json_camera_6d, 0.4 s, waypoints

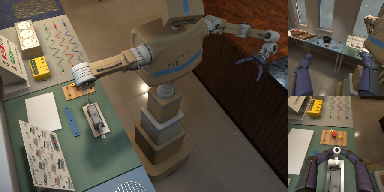R -394 -80 1697, -33 0 94, 89 -34 31, 11, tips 0 -12 146, 0 15 146. L 606 -147 1522, -71 62 -34, -70 -66 26, 126, tips 0 75 146, 0 -74 147. Base. Camera 1528, 3 -62 -78
{"right": {"position": [-0.394, -0.080, 1.697], "rotation": [-0.325, -0.939, -0.116, 0.887, -0.345, 0.306], "gripper": 0.011, "thumb": [0.000, -0.012, 0.146], "index": [0.000, 0.015, 0.146]}, "left": {"position": [0.606, -0.147, 1.522], "rotation": [0.069, -0.425, -0.903, -0.704, -0.662, 0.258], "gripper": 0.126, "thumb": [0.000, 0.075, 0.146], "index": [0.000, -0.074, 0.147]}, "base": [0.000, 0.000, 0.000]}

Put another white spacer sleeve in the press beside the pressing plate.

{"right": {"position": [-0.381, -0.071, 1.690], "rotation": [-0.319, -0.941, -0.118, 0.893, -0.340, 0.296], "gripper": 0.000, "thumb": [0.000, 0.004, 0.138], "index": [0.000, -0.009, 0.134]}, "left": {"position": [0.606, -0.148, 1.522], "rotation": [0.068, -0.425, -0.902, -0.704, -0.662, 0.259], "gripper": 0.126, "thumb": [0.000, 0.075, 0.146], "index": [0.000, -0.074, 0.147]}, "base": [0.000, 0.000, 0.000]}
